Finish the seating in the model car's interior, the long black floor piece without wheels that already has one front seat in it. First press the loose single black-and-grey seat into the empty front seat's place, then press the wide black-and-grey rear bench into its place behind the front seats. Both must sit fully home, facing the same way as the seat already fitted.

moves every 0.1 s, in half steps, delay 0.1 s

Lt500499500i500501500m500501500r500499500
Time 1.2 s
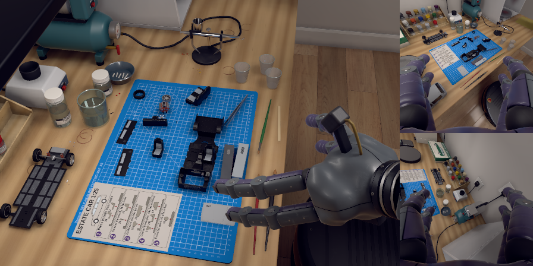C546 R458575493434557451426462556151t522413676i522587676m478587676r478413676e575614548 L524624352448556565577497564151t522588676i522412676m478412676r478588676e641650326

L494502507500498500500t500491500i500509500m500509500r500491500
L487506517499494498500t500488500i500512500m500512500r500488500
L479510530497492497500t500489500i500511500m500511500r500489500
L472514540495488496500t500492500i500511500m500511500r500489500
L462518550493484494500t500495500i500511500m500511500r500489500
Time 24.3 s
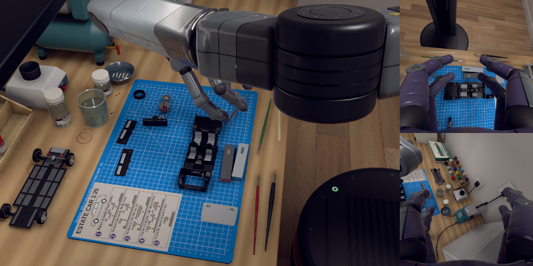C546 R458575493434557451426462556151t522413676i522587676m478587676r478413676e576614548 L513648415560576475481484403054t522537676i522463676m478464676r478536676e530574345

hold
hold
hold
hold
hold
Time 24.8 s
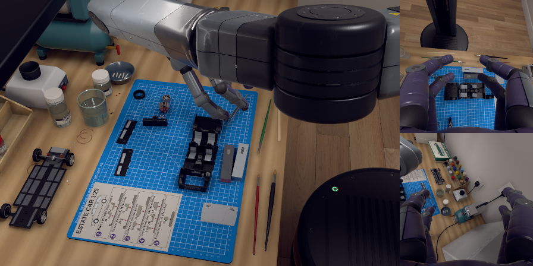C546 R457575493434557451426462556151t522413676i522587676m478587676r478413676e576614548 L513648415560576475481484403054t522537676i522463676m478464676r478536676e530574345

hold
hold
hold
hold
hold
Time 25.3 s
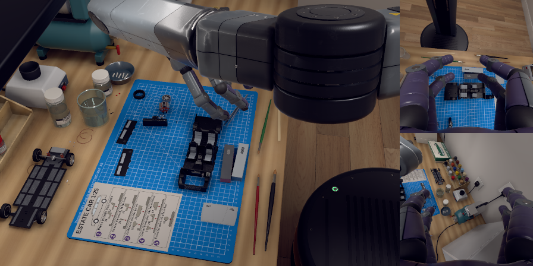C546 R457575493434557451426462556151t522413676i522587676m478587676r478413676e576614548 L513648415560576475481484403054t522537676i522463676m478464676r478536676e530574345

done
